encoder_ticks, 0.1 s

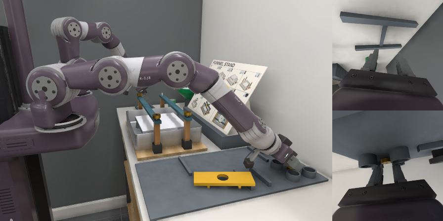R joints 15 81 -8 62 -64 -12 55, 751 -329 35, 78 -1 -63, 2 100 0, 29. L joints 40 -3 82 65 -117 -1 81, 425 490 79, 45 36 -82, -16 93 33, 50. Torso joints 704. Base. Camera 192 -804 406, 26 92 -30, 96 -27 -1
2218,2967,1962,2753,1319,1909,2672,29,2502,2019,2978,2786,720,2039,2973,50,704,0,0,2048

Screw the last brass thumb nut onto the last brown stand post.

2217,2944,1958,2774,1298,1913,2694,0,2503,2019,2979,2787,720,2039,2973,50,704,0,0,2048
